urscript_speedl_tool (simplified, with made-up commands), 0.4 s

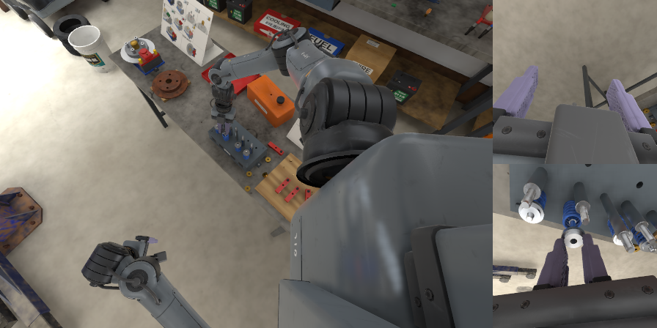R -102 857 515, -7 96 -25, 97 0 -25, 22. L -301 718 -23, 0 100 0, 9 0 100, 94. Base. Head -85 68. Camera 1020, 0 93 38, 100 0 0

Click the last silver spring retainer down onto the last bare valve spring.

right: speedl(in_tool([0.000, 0.000, 0.004, 0.00, -0.01, 0.01]), a=5)
right: rq_move(255)
left: speedl(in_tool([0.000, 0.000, 0.000, 0.00, 0.00, 0.00]), a=5)
left: rq_move(0)
set_base([0.000, 0.000, 0.000])
set_head([0.00, 0.00])
